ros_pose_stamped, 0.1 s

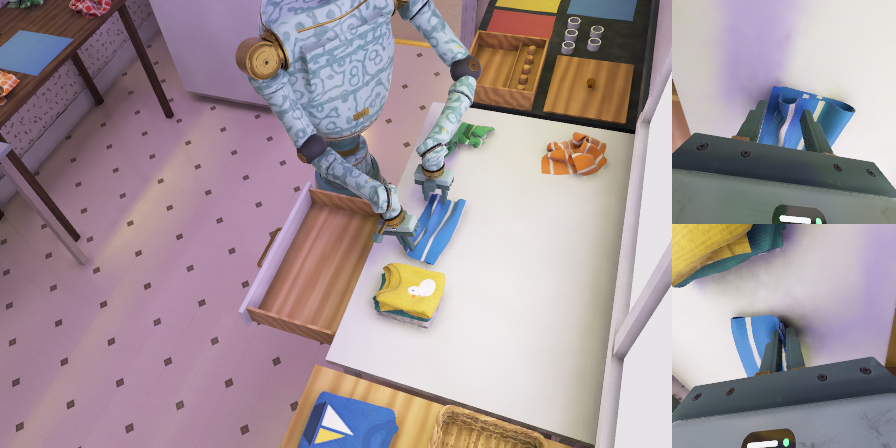R 505 -103 821, 29 17 -94, -80 -49 -34, 7. L 415 76 825, 7 3 -100, 86 51 7, 48. Base. Camera 1321 -726 2279, -55 27 -79, 56 82 -11
right_pose: {position: {x: 0.5050, y: -0.1035, z: 0.8210}, orientation: {x: -0.859, y: 0.483, z: -0.087, w: 0.149}}
right_gripper: {position: 0.0072}
left_pose: {position: {x: 0.4146, y: 0.0756, z: 0.8252}, orientation: {x: 0.494, y: 0.869, z: 0.030, w: 0.022}}
left_gripper: {position: 0.0480}
base: {forward: 0.0000, left: 0.0000, turn_left: 0.000}

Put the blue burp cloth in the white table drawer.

right_gripper: {position: 0.0075}
left_pose: {position: {x: 0.4148, y: 0.0752, z: 0.8244}, orientation: {x: 0.498, y: 0.866, z: 0.027, w: 0.020}}
base: {forward: -0.0001, left: 0.0000, turn_left: -0.001}
